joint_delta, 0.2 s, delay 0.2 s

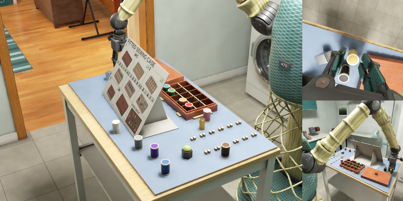R joints 146 31 -28 99 -12 -37 67, 606 -681 66, 0 -1 -100, -99 14 0, 46. Torso joints 606. Base. Camera 1631 1027 1032, -49 -70 -51, -81 59 -3

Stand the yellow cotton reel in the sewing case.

R500501500499500499499480 B500500500
